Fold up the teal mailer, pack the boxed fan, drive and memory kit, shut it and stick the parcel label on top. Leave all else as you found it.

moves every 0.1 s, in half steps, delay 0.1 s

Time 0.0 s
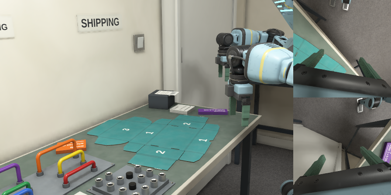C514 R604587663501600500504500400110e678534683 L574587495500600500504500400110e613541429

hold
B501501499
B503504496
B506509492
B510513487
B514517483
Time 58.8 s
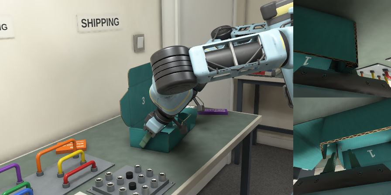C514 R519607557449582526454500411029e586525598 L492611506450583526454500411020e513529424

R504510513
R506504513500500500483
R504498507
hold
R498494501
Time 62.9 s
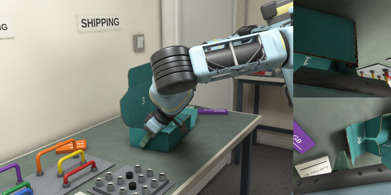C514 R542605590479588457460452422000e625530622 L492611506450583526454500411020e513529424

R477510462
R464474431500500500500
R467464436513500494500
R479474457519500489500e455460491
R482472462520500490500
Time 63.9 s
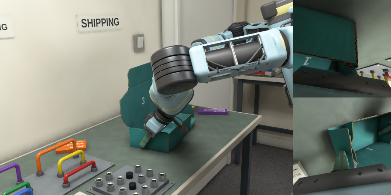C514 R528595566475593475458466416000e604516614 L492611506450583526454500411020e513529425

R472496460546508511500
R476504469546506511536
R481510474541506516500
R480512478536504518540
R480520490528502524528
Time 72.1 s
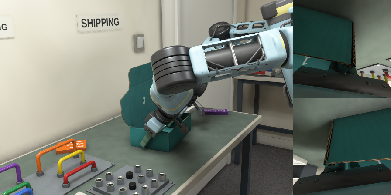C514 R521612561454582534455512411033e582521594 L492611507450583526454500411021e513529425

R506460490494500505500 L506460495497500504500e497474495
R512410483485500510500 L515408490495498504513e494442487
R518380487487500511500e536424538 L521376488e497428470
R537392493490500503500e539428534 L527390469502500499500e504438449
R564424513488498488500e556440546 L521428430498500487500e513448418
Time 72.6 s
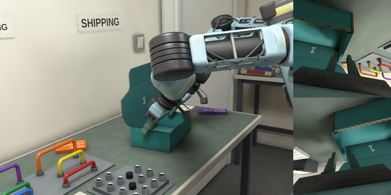C514 R525589558450582526455501411033e589507601 L496588503448582525455499411034e512516418

R595466531484498472500e576458559 L518472391490498476500e522466396
R611492544483498466500e588476562 L517496376489498472500e532482388
R615502548483496466500e595486558 L515504372487498473500e541490389
R618508549482496464500e600494554 L516508370487498473500e550496393
R610508546483498466500e595500545 L516508370488498475500e559500398
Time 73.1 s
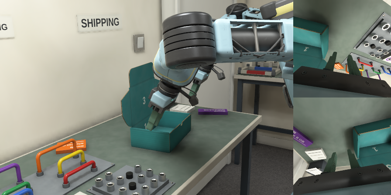C514 R551585568472595514457500410033e613500617 L500585474466593516456500410034e522510388

R570508528489498478500 L516510370486496476500
R524504508 L513508378486496476500
R504504500500500496500 L510506424492498484500
L502504472
L499502498
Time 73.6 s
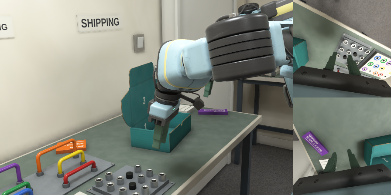C514 R563585573484598507458500409033e621500621 L504586446484598508458500409034e535513371

hold
hold
hold
L499500498
R502502499 L499498498
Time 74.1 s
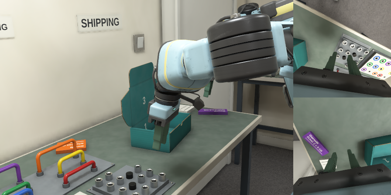C514 R563585573484599507458500409033e621500620 L504586446484598507458500409034e535512371

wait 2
R500502500
hold
B500501499
B501505495
B503510488
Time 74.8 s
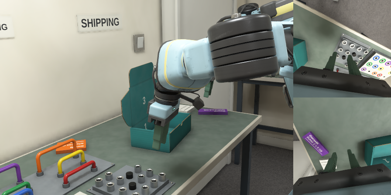C514 R564586573484599507457500410033e621500620 L504586447484598507458500409034e534512371

B505516482
B507521477
B508525473
B509528468
B510531465
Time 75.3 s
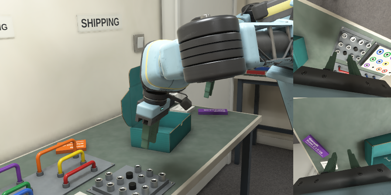C514 R564586570485599509449500414033e625500611 L492586449484598509449500414034e515512372

B511533463
B511535461
B512536460
B512536460
B511534461
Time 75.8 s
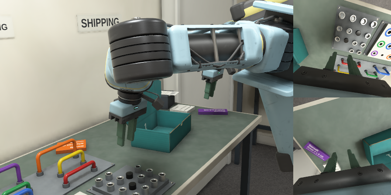C514 R563586565487599511438500422033e631500597 L476586455486598511438500421034e486512376

B511532463
B510529466
B508526470
B507523475
B506519480
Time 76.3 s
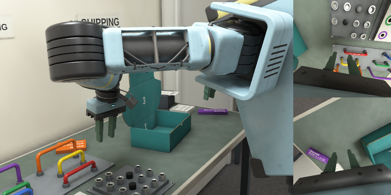C514 R563586561488599512428500430033e633500584 L462586464487598512429500430034e462512383

L500500500 B504513485
B502508491
hold
hold
hold
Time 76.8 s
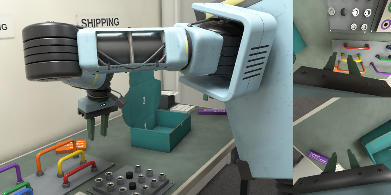C514 R562586560489599513426500433033e634500581 L458586466488598513426500433034e457512385

hold
hold
R482502545498492496500
R464504591495484494540
R455504609495480494540
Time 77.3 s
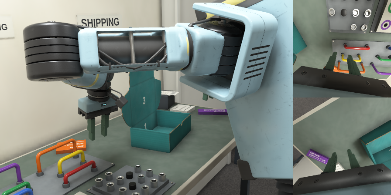C514 R560586567490599511429501430034e633501581 L458586466488598513426500433034e457512385

R454502607495480494540e463508502
R456504606495482494540e456508501
R458504605495482494540e447518501
R461510602495480494527e440528500
R463518598495478494500e432536498
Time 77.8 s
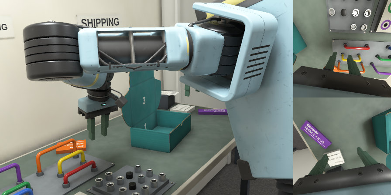C514 R547587596495600504442500418105e620506582 L458586466488598513426500433034e457513385

R466534586496480493500e427544491
R472554574497484495500
R479554553498490496500
R491532527
R499506507502498499500
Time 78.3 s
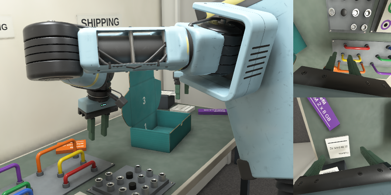C514 R540599615500600499454499411110e603518579 L458586466488598513426500433034e457512385

hold
hold
R500502500
R501506502500502500500
R504534509500510500500
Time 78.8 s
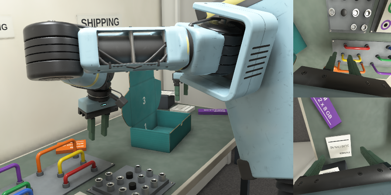C514 R540598615500600500455500411110e603518579 L458586466488598513426500433034e457512385

R509566518500520500500
R509572513500516500500
R503554505
R500538500
R499528498
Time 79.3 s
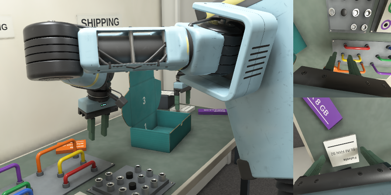C514 R542613618500600499446500416110e600529577 L458586466488598513426500433034e457512385

R500516500
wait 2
R500500500500500500496
hold
R500500500
hold
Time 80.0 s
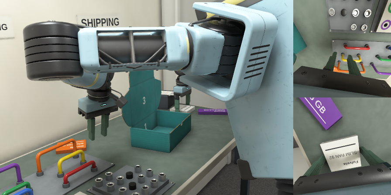C514 R541616617500600500446500416110e599530576 L458586466488598513426500433034e457512385

hold
hold
R500500500500500500496
hold
R500500500500500500496
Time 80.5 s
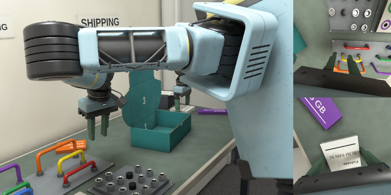C514 R541616617500600500446500416098e599530576 L458586466488598513426500433034e457512385

hold
R500500500500500500496
hold
R500500500500500500496
hold
R500500500500500500496
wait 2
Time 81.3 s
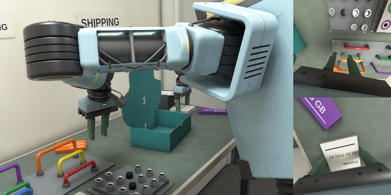C514 R541616617500600500446500416094e599530576 L458586466488598513426500433034e457512385

hold
hold
R501498502
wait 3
R500488500
R500470500
R499430498
